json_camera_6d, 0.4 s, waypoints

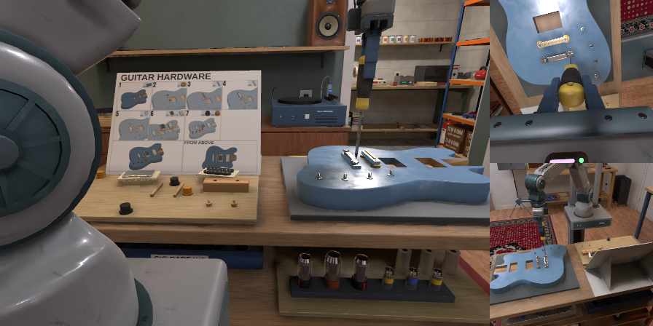R 243 -181 578, 2 95 31, -19 30 -93, 31. Camera 1134, -2 -95 -31
{"arm": {"position": [0.243, -0.181, 0.578], "rotation": [0.981, 0.043, -0.191, -0.195, 0.304, -0.933], "gripper": 0.031}}

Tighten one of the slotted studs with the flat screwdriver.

{"arm": {"position": [0.242, -0.182, 0.582], "rotation": [0.724, -0.225, 0.652, 0.689, 0.213, -0.693], "gripper": 0.022}}
